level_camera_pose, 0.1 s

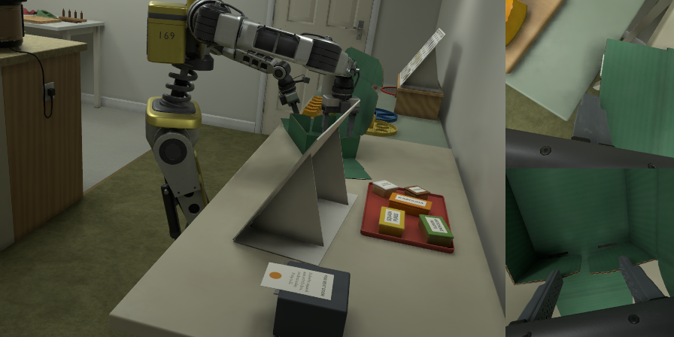R 319 454 1586, 3 100 0, 98 -3 19, 73. L 240 530 2021, 44 90 3, 9 -1 -100, 0. Base. Camera 542, 4 36 93, 100 -10 0
R580613647503600500598497519073 L560632755544590503509499400000 B500500500

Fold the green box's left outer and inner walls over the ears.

R580617646500600500598500518074 L560632754547588502519492402000
